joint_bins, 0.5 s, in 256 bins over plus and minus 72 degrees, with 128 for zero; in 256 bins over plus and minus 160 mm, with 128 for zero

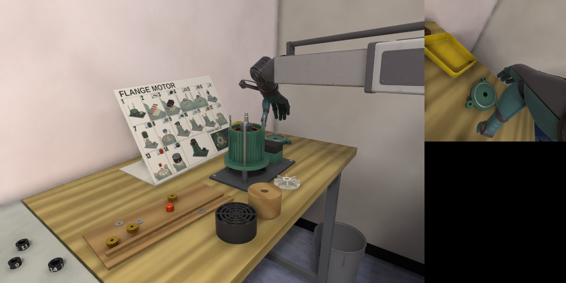R joints 27 86 276 -34 -71 70, 741 -446 912, 0 1 -100, 1 -100 -1, 93, tips 15 -15 119, 21 109 116, 4 111 120, -12 111 116, -29 107 94. Torso joints 667. Base. Camera 296 501 1194, 58 -74 -33, -80 -60 -4

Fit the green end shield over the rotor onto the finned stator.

131 126 135 129 131 126 255 128 128 128 128 128 128 128 128 128 128 128 128 128 128 128 128 128 128 128
